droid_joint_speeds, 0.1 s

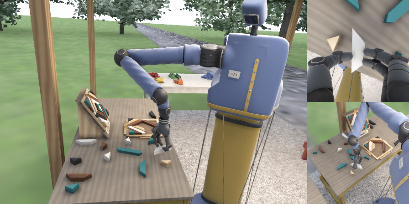R joints 80 69 -112 137 -70 -25 -89, 410 -364 914, -1 0 -100, -46 -89 0, 25, tips 0 -25 159, 15 23 160, -15 23 160. Torso joints 867. Base. Camera 1479 119 1659, -83 -44 -35, -49 87 6

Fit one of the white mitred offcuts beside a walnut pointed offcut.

[-0.08, 0.54, -0.01, 0.07, 0.02, -0.05, 1.07, 0.93, 0.000, 0.000, 0.000, 0.000, 0.000, 0.000, 0.000, 0.000, 0.000, 0.000, 0.000, 0.000, 0.00]
